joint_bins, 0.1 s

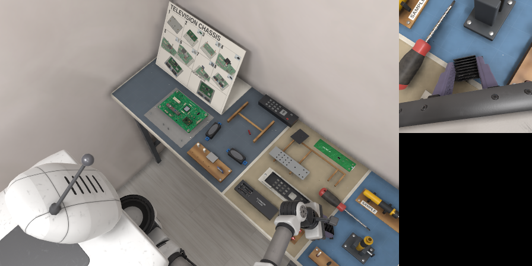R joints 93 104 -105 112 -123 59 82, 685 -396 21, 41 -46 -79, -75 -67 0, 39. Torso joints 536. Base. Camera 245 -395 1282, 28 41 -87, 70 -71 -10

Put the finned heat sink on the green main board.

128 131 132 134 131 131 130 66 130 128 128 128
